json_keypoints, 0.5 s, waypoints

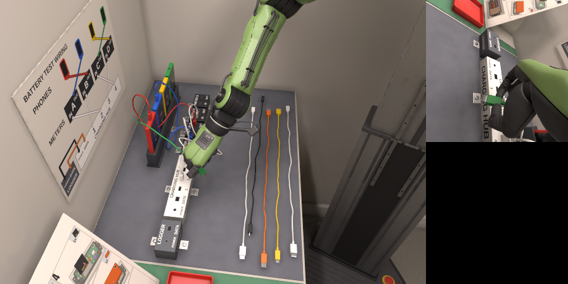R 262 -476 70, -5 -25 -97, 99 -14 -2, 3, tips 18 34 106, 19 59 109, 6 44 63, -10 42 56. Base. Camera 761 -127 824, -59 -35 -73, -52 86 0
{"arm": {"points": [267.9, -445.7, 186.4, 250.3, -474.0, 70.5, 273.3, -477.3, 70.2], "thumb": [17.8, 33.6, 105.8], "index": [18.8, 59.0, 108.6], "middle": [6.5, 44.4, 63.5], "ring": [-9.9, 42.2, 56.4]}, "base": [0.0, 0.0, 0.000]}

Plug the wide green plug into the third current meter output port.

{"arm": {"points": [349.2, -453.3, 311.2, 338.1, -474.4, 193.1, 353.3, -487.2, 195.7], "thumb": [19.8, 50.7, 96.1], "index": [22.2, 41.3, 96.8], "middle": [6.5, 44.5, 63.5], "ring": [-9.9, 41.4, 56.8]}, "base": [0.0, 0.0, 0.001]}
